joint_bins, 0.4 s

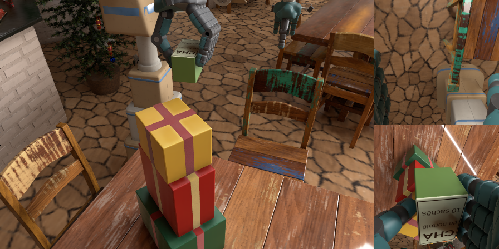R joints 13 103 94 89 -91 3, 445 -632 1309, 20 -22 -95, 98 9 19, 57, tips 0 -44 180, 43 39 184, 14 39 184, -14 39 184, -43 39 184. L joints 50 14 59 16 -108 98, 653 241 1028, 0 0 -100, 0 -100 0, 156, tips 0 97 180, 43 -93 183, 14 -93 183, -14 -93 183, -43 -93 183. Torso joints 671. Camera 675 -1293 1636, -27 74 -62, 95 31 -5

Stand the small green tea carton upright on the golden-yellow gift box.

181 96 55 88 94 36 70 128 128 128 128 128 128 128 128 128 128 128 128 128 128 128 128 128 128 128 128 128 255 128 128 128 128 128 128 128 128 128 128 128 128 128 128 128 128
